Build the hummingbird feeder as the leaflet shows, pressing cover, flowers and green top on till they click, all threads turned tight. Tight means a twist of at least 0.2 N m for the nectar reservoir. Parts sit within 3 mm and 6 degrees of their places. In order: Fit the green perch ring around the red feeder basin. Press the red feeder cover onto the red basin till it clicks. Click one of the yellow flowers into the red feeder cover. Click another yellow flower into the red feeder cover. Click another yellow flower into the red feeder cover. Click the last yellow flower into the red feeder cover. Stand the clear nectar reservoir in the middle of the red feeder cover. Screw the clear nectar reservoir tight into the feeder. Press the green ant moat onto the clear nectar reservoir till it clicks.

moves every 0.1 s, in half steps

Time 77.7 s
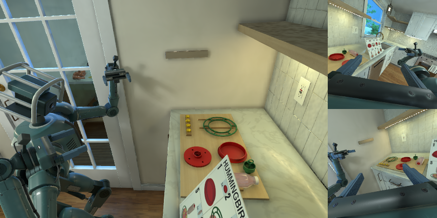C530 R421598376575506566566504425110e404659309 L436587473536507407407496464110e400656526

hold
R500496500 L500498500
R500490500e500490500 L500490500e500490500
R500478500e500480502 L500478500e500478500
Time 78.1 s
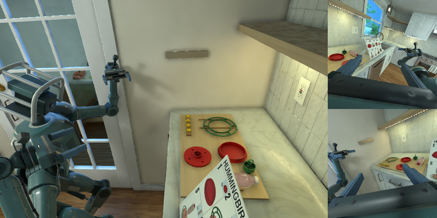C530 R421596376575506566566504425110e404658309 L436585473535507407407496464110e400655526

R500468500e500468502 L500468500e500468500
R500460500e500460500 L500460500e500460500
R500452500e497450496 L500450500e502450502
R500452500e497450496 L500450500e502452502
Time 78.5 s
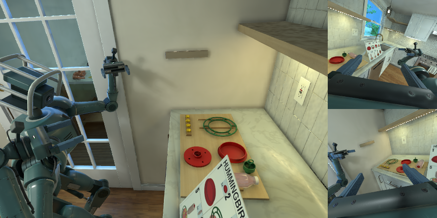C530 R421587376575506566566504425110e403649309 L436576473535507407407496464110e400646526

R500458500e500458498 L500458500e500458500
R500460500e500460500 L500462500e500462500
R500460500e500460500 L500462500e500462500
R500462500e500462500 L500462500e500462500
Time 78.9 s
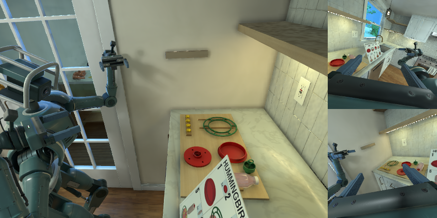C530 R421579376575506566566504425110e403639309 L436568473535507407407496464110e400637526

R500464500e500464502 L500464500e500464500
R500462500e500462502 L500462500e500462500
R500458500e500458500 L500458500e500458500
R500458500e500458500 L500456500e500456500
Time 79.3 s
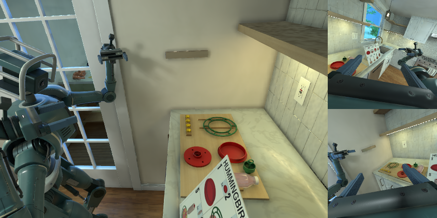C530 R421569376575506566566504425110e403631309 L436558473535507407407496464110e400628526

R500458500e500458500 L500458500e500458500
R500460500e500460500 L500460500e500460500
R500462500e500460500 L500462500e500462500
R500464500e500464500 L500464500e500464500
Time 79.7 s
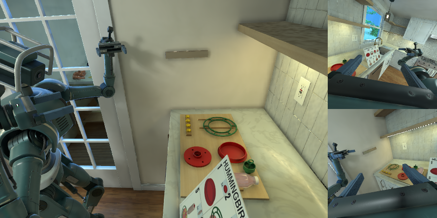C530 R421561376575507566566504425110e403622309 L436550473535507407407496464110e400619526

R500466500e500466502 L500466500e500466500
R500462500e500462500 L500462500e500462500
R500464500e500464500 L500462500e500462500
R500464500e500464500 L500464500e500464500
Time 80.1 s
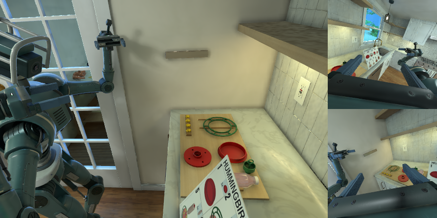C530 R421552376575506566566504425110e403614309 L436541473535507407407496464110e400611526

R500466500e500468502 L500468500e498468500
R500472500e503474506 L500474500e496474499
R500486500e503486506 L500484500
hold
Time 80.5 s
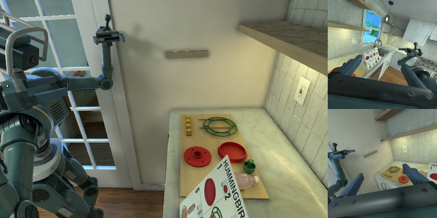C530 R420548376575506566566504425110e404608310 L436536473536507407407496464110e400605526

R500498500
hold
hold
hold
B501499500
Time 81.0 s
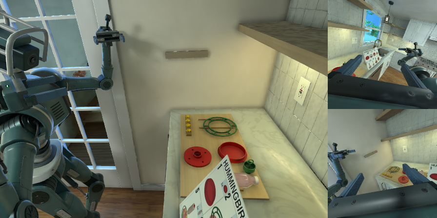C530 R420547376575506566566504425110e404608309 L436536473535507407407496464110e400605526

B506496500
B513491499
B522485499
B529479499
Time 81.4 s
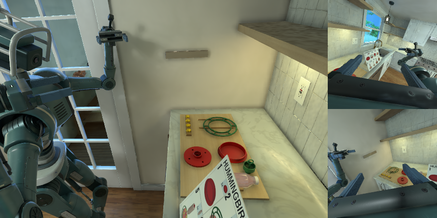C530 R426547374575506565565503424110e410608307 L442536471535507407407496464110e406605524

B536474499
B541470498
B545468498
B548466498
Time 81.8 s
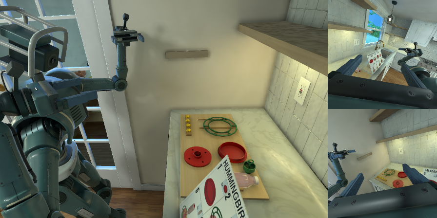C530 R447547367576506565565504424110e430608301 L463536464535507407406496465110e427605518

B550465498
B549465497
B546466497
B543469498
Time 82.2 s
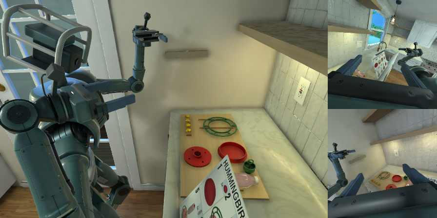C530 R469547359576507565565504424110e454608292 L487536456534507406406496465110e453605509

B539472499
B533476499
B527481499
B519487499
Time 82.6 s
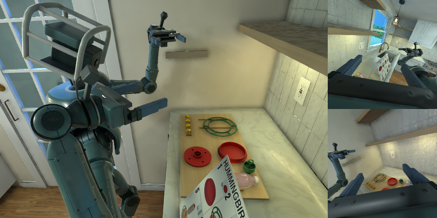C530 R490548352576507564564504423110e471608286 L508536449534507406406496466110e471605503

B511493499
hold
hold
hold
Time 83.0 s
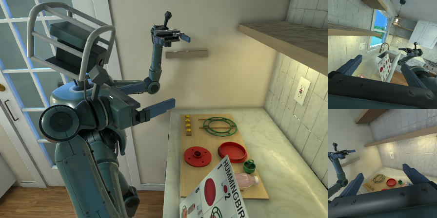C530 R492547351576506564564504423110e474608285 L510536448534507406406496466110e475605502

hold
hold
E506504
E527518
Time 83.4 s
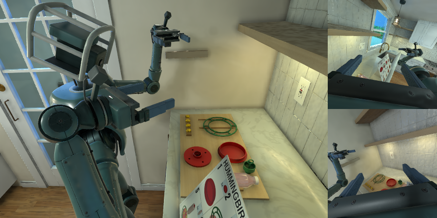C530 R492547351576506564564504423110e474608285 L510536448534507406406496466110e475605502

E556538
E580555
E585558
E567546
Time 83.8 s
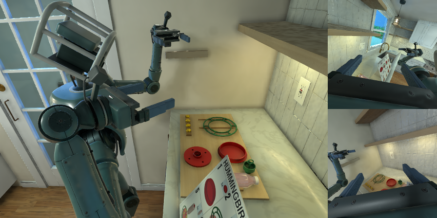C530 R492547351576506564564504423110e474608285 L510536448534507406406496466110e475605502

hold
hold
hold
hold
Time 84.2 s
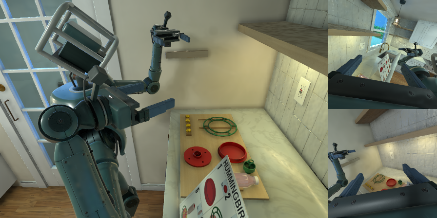C530 R492547351576506564564504423110e474608285 L510536448534507406406496466110e475605502

hold
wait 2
R511488513501492496460 L511524505503494503460
R525472530503482490460 L524550511505486505460
R540464544504476486460 L536574518508478510460
